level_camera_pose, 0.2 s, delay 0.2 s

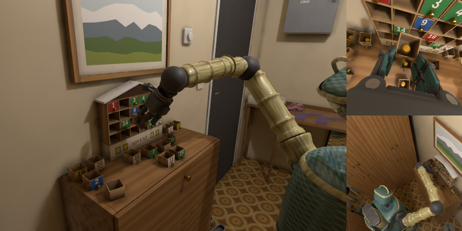R -98 285 788, -45 78 43, 69 0 72, 49. Camera 468, 1 32 95, 100 -3 0
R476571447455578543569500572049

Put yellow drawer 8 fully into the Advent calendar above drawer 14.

R466569447453576544569501572037
